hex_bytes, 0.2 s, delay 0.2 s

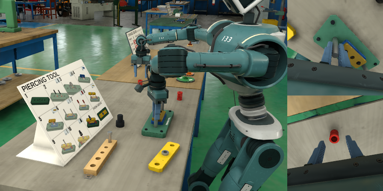R -4 499 1740, 1 100 0, 97 -1 -24, 53. L 64 501 1146, 1 100 0, -28 0 96, 15. Base. Camera 574, 1 34 94, 100 -3 0

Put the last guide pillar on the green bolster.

7F07E787E8008008008CB8008027E2800800800FF8800800800
